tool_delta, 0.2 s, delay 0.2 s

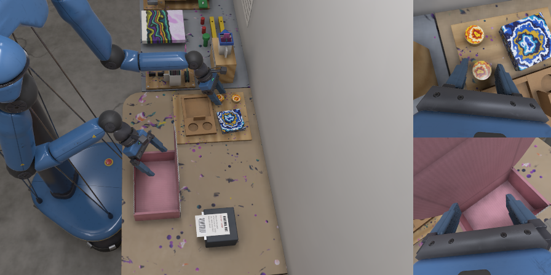R -94 1215 612, 65 72 -25, -37 0 -93, 94. L 151 1340 999, 54 82 -18, -31 0 -95, 56. Base. Camera 1372, 6 86 51, 100 -7 0

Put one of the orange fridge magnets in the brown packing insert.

L500500500500500500478 B500500500
